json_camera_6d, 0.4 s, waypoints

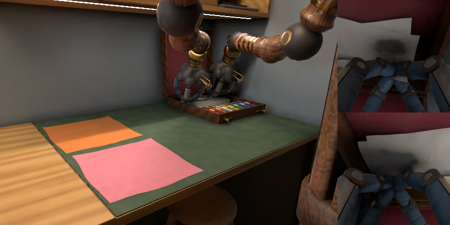R 223 -92 1334, -25 77 58, -95 -31 0, 8, tips 0 -15 175, 13 -1 174, 0 13 174, -12 1 173. L 80 -63 1226, -14 74 66, -20 63 -75, 9, tips 0 16 176, 12 2 175, 0 -13 175, -12 -1 175. Base. Camera 324, 3 -96 -28
{"right": {"position": [0.223, -0.092, 1.334], "rotation": [-0.184, 0.555, -0.811, -0.950, -0.313, 0.002], "gripper": 0.008, "thumb": [0.000, -0.015, 0.175], "index": [0.013, -0.001, 0.174], "middle": [0.000, 0.013, 0.174], "ring": [-0.012, 0.001, 0.173]}, "left": {"position": [0.080, -0.063, 1.226], "rotation": [0.970, 0.236, -0.060, -0.200, 0.630, -0.750], "gripper": 0.009, "thumb": [0.000, 0.016, 0.176], "index": [0.012, 0.002, 0.175], "middle": [0.000, -0.013, 0.175], "ring": [-0.012, -0.001, 0.175]}, "base": [0.000, 0.000, 0.000]}

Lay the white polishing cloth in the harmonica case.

{"right": {"position": [0.215, -0.091, 1.342], "rotation": [-0.185, 0.556, -0.810, -0.950, -0.313, 0.002], "gripper": 0.000, "thumb": [0.000, -0.012, 0.174], "index": [0.010, 0.000, 0.172], "middle": [0.000, 0.009, 0.172], "ring": [-0.011, 0.000, 0.173]}, "left": {"position": [0.073, -0.061, 1.236], "rotation": [0.971, 0.232, -0.063, -0.198, 0.624, -0.756], "gripper": 0.000, "thumb": [0.000, 0.012, 0.174], "index": [0.007, 0.000, 0.172], "middle": [0.000, -0.007, 0.172], "ring": [-0.007, 0.000, 0.172]}, "base": [0.000, 0.000, 0.000]}
